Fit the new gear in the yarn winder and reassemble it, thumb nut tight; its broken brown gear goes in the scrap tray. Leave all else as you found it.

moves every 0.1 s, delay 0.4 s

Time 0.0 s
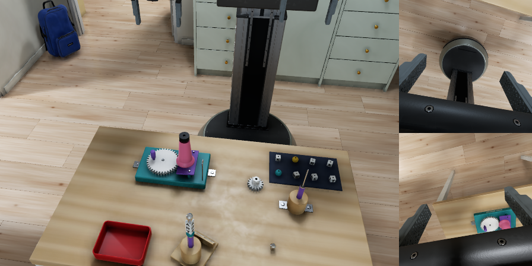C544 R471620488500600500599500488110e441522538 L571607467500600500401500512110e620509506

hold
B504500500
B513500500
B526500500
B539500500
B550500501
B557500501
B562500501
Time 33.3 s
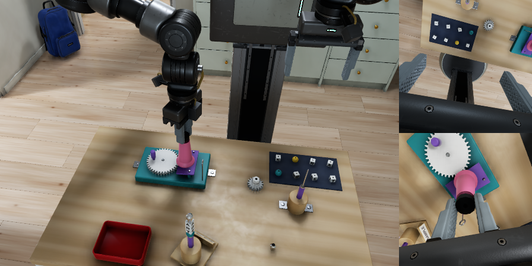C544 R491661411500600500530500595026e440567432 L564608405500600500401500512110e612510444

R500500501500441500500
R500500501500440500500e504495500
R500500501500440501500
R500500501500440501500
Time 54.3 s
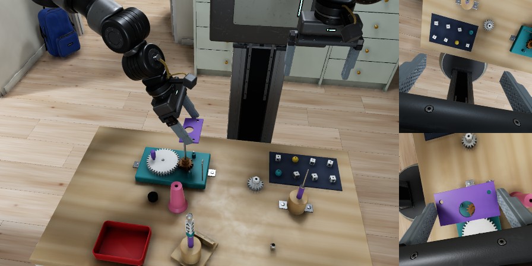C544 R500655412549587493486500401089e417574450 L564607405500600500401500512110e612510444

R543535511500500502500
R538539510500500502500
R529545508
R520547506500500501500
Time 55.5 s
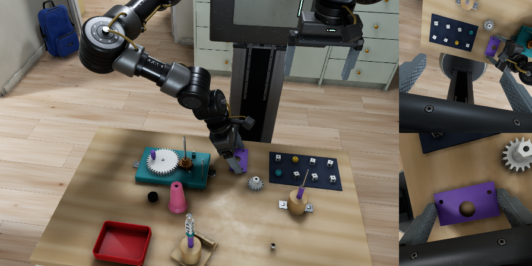C544 R531693420544590494486500401089e446601426 L564608405500600500401500512110e612510444

R500500501500499500513
hold
R500500500500500500500
hold
R497494500
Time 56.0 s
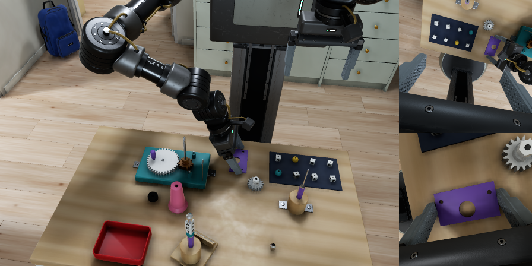C544 R531693420544590494486500401089e446602426 L564608405500600500401500512110e612510444

R492484501
R486472502
R479462502
R473456500e473461517 Le499500500
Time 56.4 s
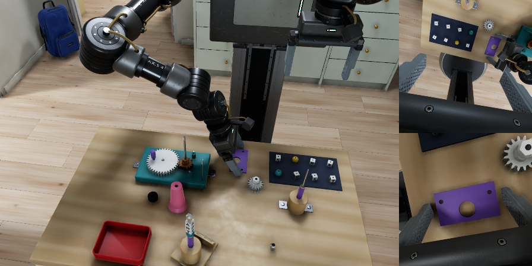C544 R531693420544590494486500401102e446601426 L564608405500600500401500512110e612510444

R468455498500500499500e468460523
R465460495500500499460
R460466490500500498460
R457477486500500498460
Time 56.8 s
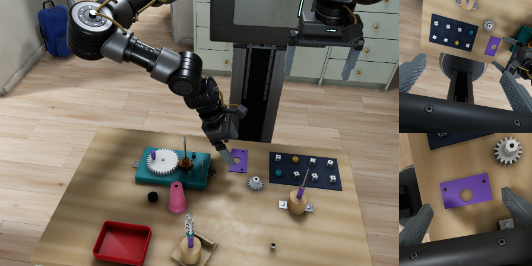C544 R523679421544590494486500401102e437590430 L564608405500600500401500512110e612510444

R457489484500500497460
R463503484500500497460
R470516486500500498468
R479529490500500499500
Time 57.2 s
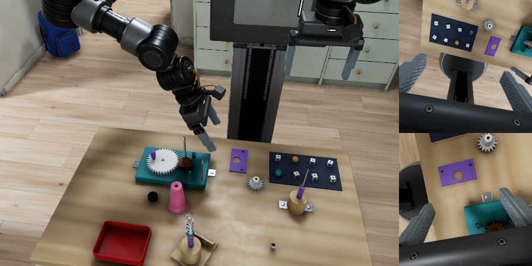C544 R508665417546589493486500401082e423579443 L564608405500600500401500512110e612509444

R487539494499500499500e497521501
R494540497
R497533499
R499520500
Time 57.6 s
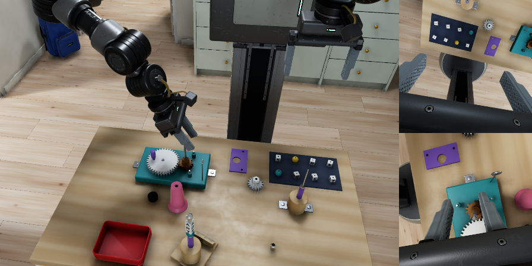C544 R495670411549587493486500401035e416584450 L564607405500600500401500512110e612509444

R500509501
hold
hold
R500500500500500500478
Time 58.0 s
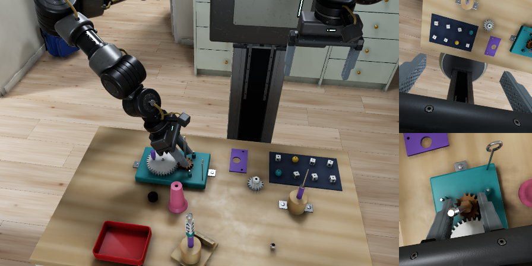C544 R493683411550587493486500401035e416591449 L564608405500600500401500512110e612510444

hold
hold
hold
hold
hold
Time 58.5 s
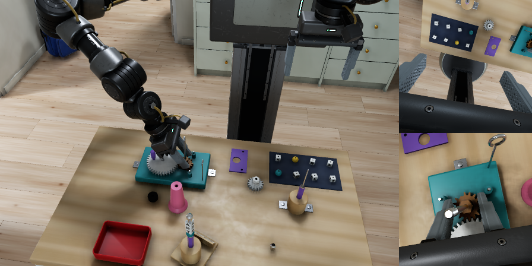C544 R493684410550587493486500401034e416592449 L564608405500600500401500512110e612510444

R501498500
R501489500500500500490
R500478500
R500467500
R501460500
R501457500
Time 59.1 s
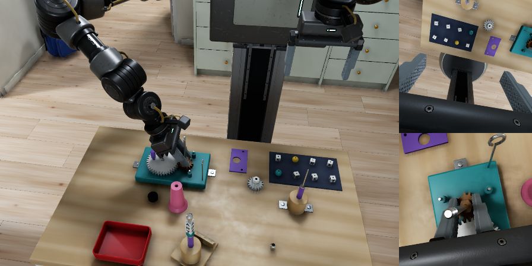C544 R493683410550587493486500401021e416591449 L564608405500600500401500512110e612510444

R500457500
R500458500e498474508
R500461499501501500500e499474507
R498471496500503500500
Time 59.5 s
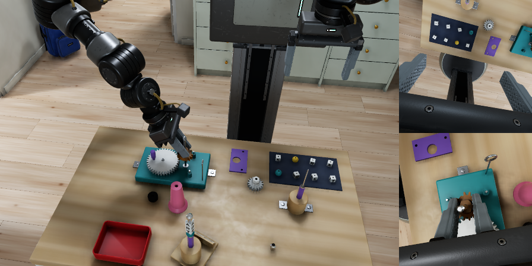C544 R493670410549587493486500401021e415582452 L564608405500600500401500512110e612510444

R495482491500505500500
R490497483500510500500
R486507476500515500500
R483513471500518500500
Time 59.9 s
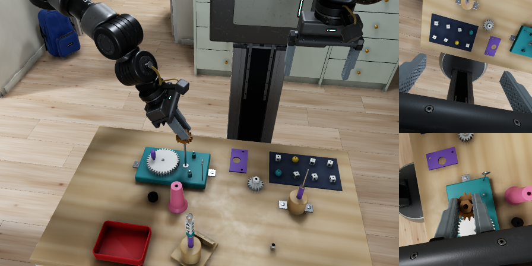C544 R493653410549587493485500401021e414573455 L564608405500600500401500512110e612510444

R481515468500519500500
R481515467500519500500
R481515468499520500500
R481514469499520500500e502507495
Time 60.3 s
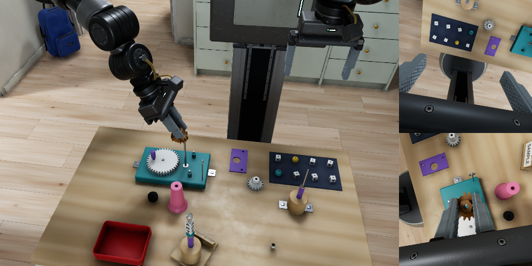C544 R489653403548587485470500405021e413575455 L564608405500600500401500512110e612510444

R480514469500520500500
R481514469500519500500
R481515469500519501500
R480515469499519501500
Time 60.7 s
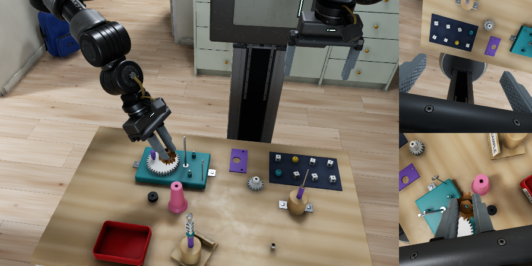C544 R481659389542586473445500416021e414579453 L564608405500600500401500512110e612509444

R480514469499519500500
R480514469499520500500
R480514469500520500500
R480515469500520501500
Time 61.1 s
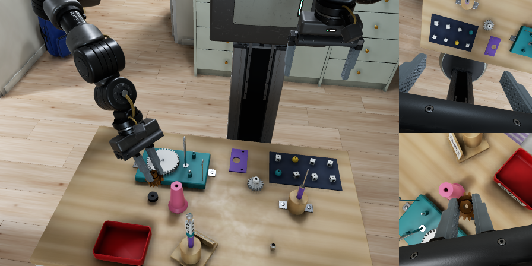C544 R473665377533587463425501434021e417583449 L564608405500600500401500512110e612509444

R480515470500519501500
R481514471499519500500
R482512474499517500500
R486509479500514500500e515506486
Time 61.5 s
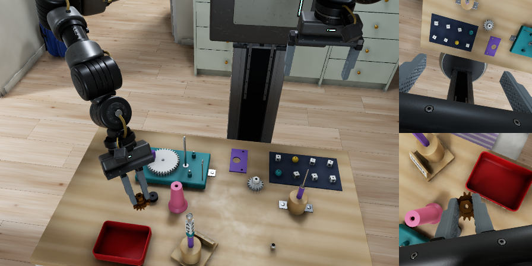C544 R465671364522587455410501457021e421587444 L564607405500600500401500512110e612509444

R490506485500510501500e512503490
R495503493e506501495
hold
hold
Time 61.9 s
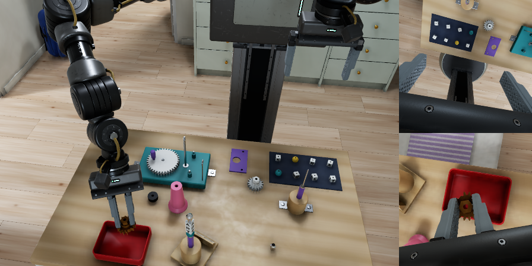C544 R457676352510587451402501481021e428592438 L564608405500600500401500512110e612509444

hold
hold
R500510499
R500520500
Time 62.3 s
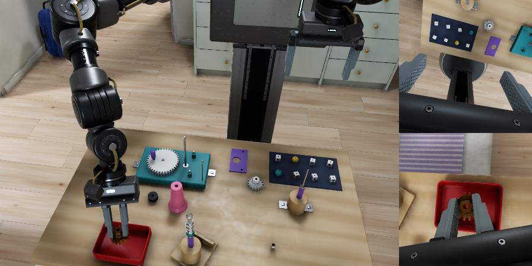C544 R456678350506587450401500487021e429592436 L564608405500600500401500512110e612510444

R500526500
R500522500
R501516500
R501509500
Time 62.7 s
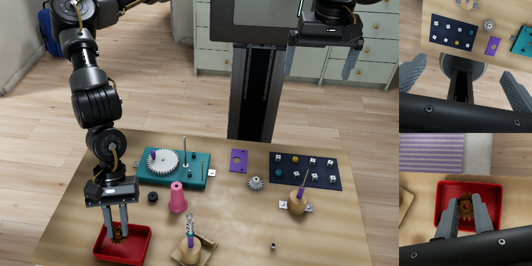C544 R455680349506587451401500487021e430594436 L564608405500600500401500512110e612510444

hold
hold
R500500500
hold
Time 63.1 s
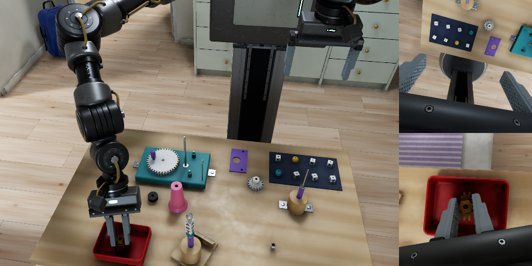C544 R456688349506587451401500487021e431599435 L564608405500600500401500512110e612510444

hold
R500500501500500500512
hold
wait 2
R501495503
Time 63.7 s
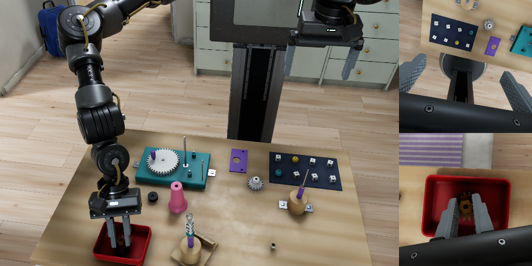C544 R455689349506587450401500487021e431599435 L564608405500600500401500512110e612510444

R501486508
R507480513500498500500
R516483516500495500500
R530487519500491500500
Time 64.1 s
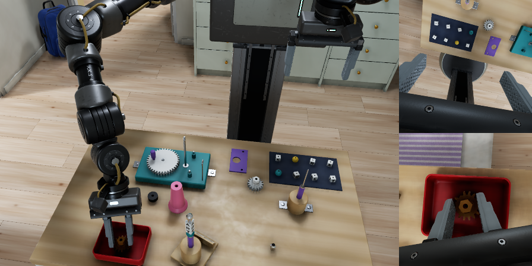C544 R455689350506587450401500487033e431599436 L564608405500600500401500512110e612510444

R542489522500489500500
R551489524500487500500e501489498
R555489525500486500500e506489494
R556489527501486500500
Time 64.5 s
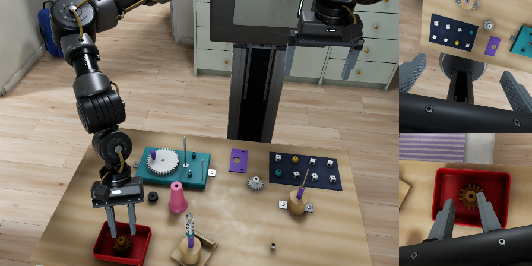C544 R460682355509586450402500482033e427594438 L564607405500600500401500512110e612510444

R554489527501486499500
R554489527501486499500
R554489527500486500500
R555489527500485500500
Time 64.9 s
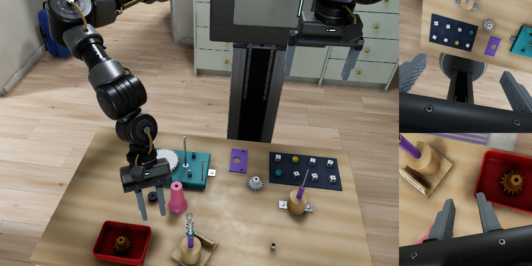C544 R480678365517586453406499465033e429590437 L564608405500600500401500512110e612509444

R554489526500486500500e523490484
R554489526500486500500
R554489527500486500500
R553491527501486500500
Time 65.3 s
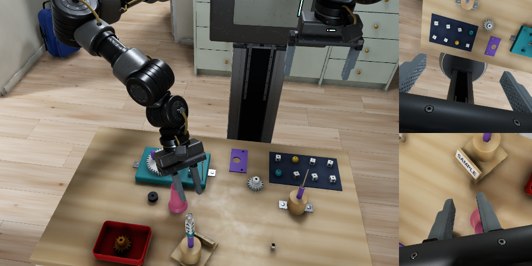C544 R502673377526586457415500447033e435588432 L564608405500600500401500512110e612509444

R550493525501487499500
R543501522500488499500
R533513517500491500500
R521522510500494500500e518514491
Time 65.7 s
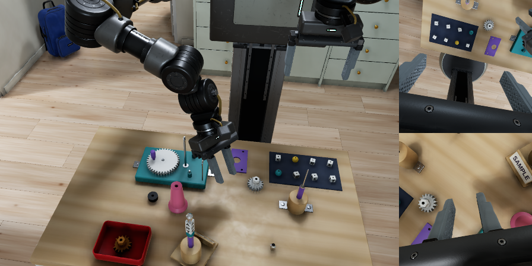C544 R524669388534587463427499431033e446585425 L564608405500600500401500512110e612509444

R510525505e509518496
R503520502e502517499
R501510501e500509499
hold
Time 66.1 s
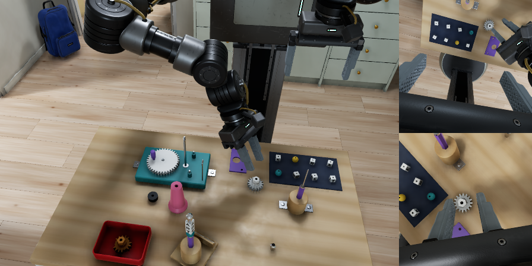C544 R540671396539587469438500421033e456588421 L564608405500600500401500512110e612509444

hold
hold
R500511500
R500522500
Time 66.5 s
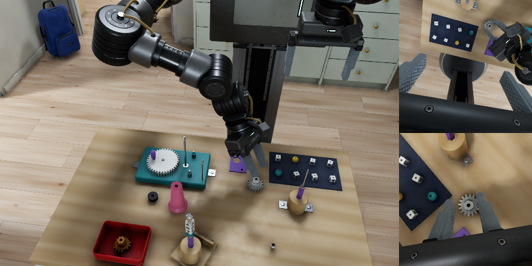C544 R541678397540586469439500421033e457592420 L564608405500600500401500512110e612510444

R499526500
R500521499
R500512500
hold
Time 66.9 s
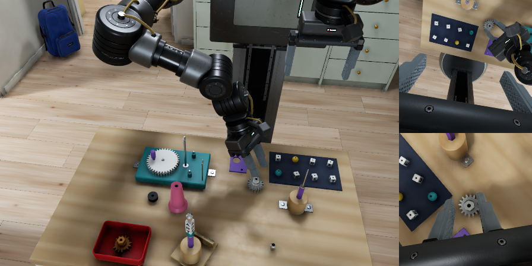C544 R542680397540586469439500421033e457596420 L564607405500600500401500512110e612510444

hold
R500500500
hold
R500500500500500500477
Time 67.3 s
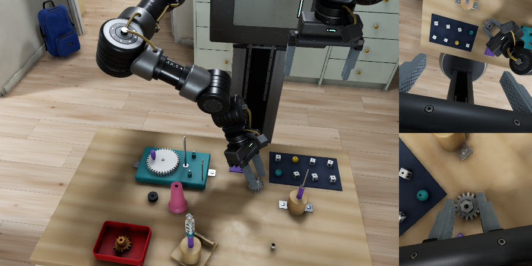C544 R542688396540587469439500421033e457600421 L564608405500600500401500512110e612510444

hold
hold
hold
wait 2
R500494500500500500493
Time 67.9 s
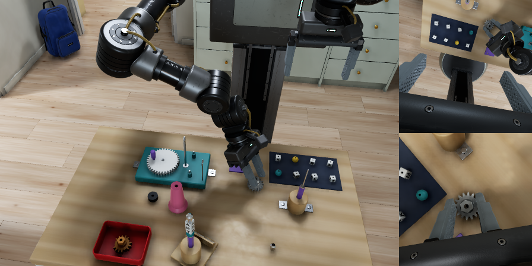C544 R542688397540586469439500421016e457601421 L564608405500600500401500512110e612510444

R499483500
R495469501500499500500
R489458504500497500500
R480455507500495500500e476462510
R470458509500493500500e467463517
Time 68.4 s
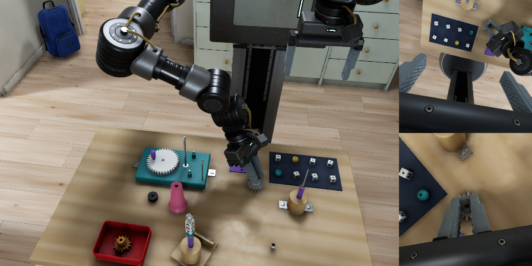C544 R541685396540586469439500421015e457598421 L564608405500600500401500512110e612510444

R461466511501491500500
R454473513501490500500
R451475514500489500500
R451478515500489500500
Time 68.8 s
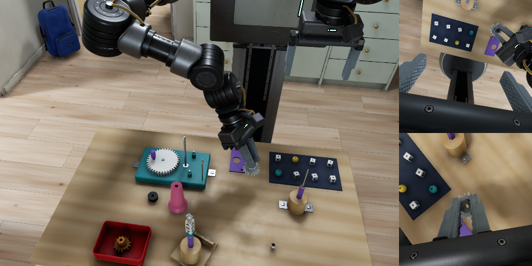C544 R534668399542586471444500417015e448584424 L564607405500600500401500512110e612509444

R452479514501489500500
R452479514501489500500e464485541
R456481513500489501500e469488538
R463485511500491501500e476492532
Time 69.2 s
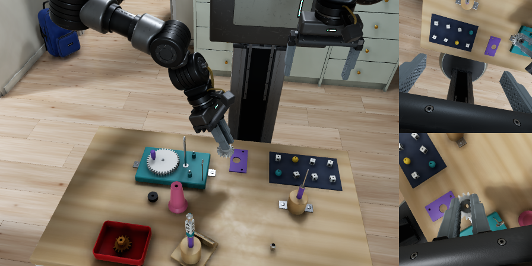C544 R515657404545586478457500410015e428578438 L564608405500600500401500512110e612510444

R474494508500494501500
R484504504501496500500
R492508501
R497506500
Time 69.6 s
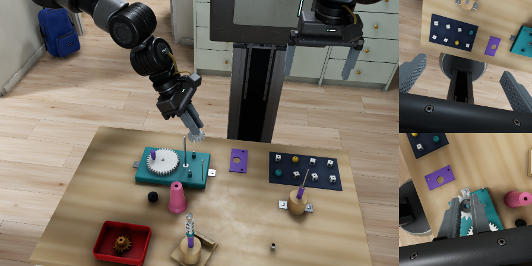C544 R497650409548586485470500405015e415573454 L564608405500600500401500512110e612509444

hold
hold
hold
R501502500
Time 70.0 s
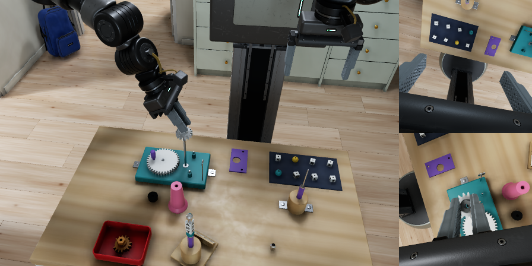C544 R493651410548587487474501403015e412575457 L564608405500600500401500512110e612510444

R501504500
R501506500
R500507500
R500511500
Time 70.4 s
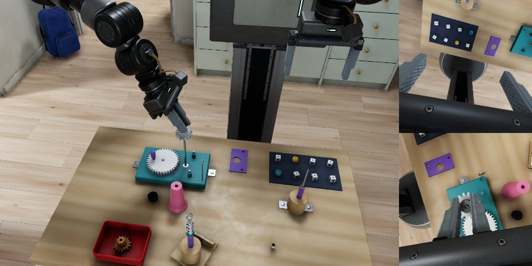C544 R493652410548587487474500404015e412575457 L564607405500600500401500512110e612510444

R500517500
R500527500
R500534500499501500500
R500538500e502520494
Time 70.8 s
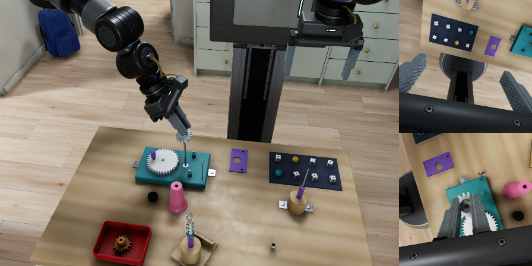C544 R493655410548587487474500404015e412577456 L564608405500600500401500512110e612510444

R500538501
R500533500
R500526501
R500517500
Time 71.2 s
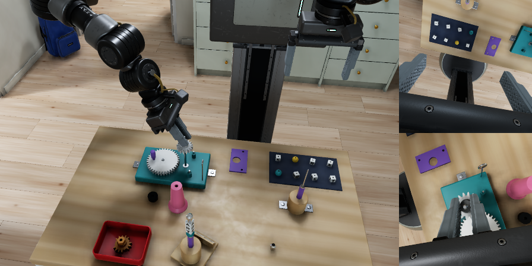C544 R493668410548587487473500404015e413584454 L564608405500600500401500512110e612509444

R500511500
R500508500
R500507500
R500505500
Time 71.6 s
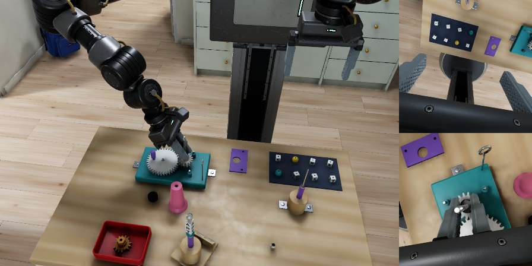C544 R493679410548587486473500404015e414591452 L564608405500600500401500512110e612509444

hold
hold
R500500500
hold
